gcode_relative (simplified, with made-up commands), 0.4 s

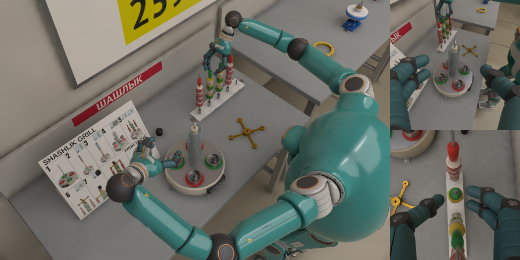R 616 -223 239, 12 48 -87, 97 -24 0, 31, tips 0 -24 145, 12 24 146, -12 24 146. L 472 346 451, 9 -88 -47, -100 -10 0, 73, tips 0 45 146, 12 -44 147, -12 -44 147. Base. Camera 91 804 1334, 31 -51 -80, -86 -51 0

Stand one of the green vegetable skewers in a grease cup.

T1 G91 G1 X1.2 Y5.7 Z-9.8 A0.0 B0.0 C0.0 S30.7
T1 M100 (thumb) 0.0 -1.0 1.4
T1 M100 (index) 0.0 0.3 0.7
T1 M100 (middle) 0.0 0.5 1.1
T2 G91 G1 X0.0 Y0.0 Z0.0 A0.0 B0.0 C0.0 S73.1
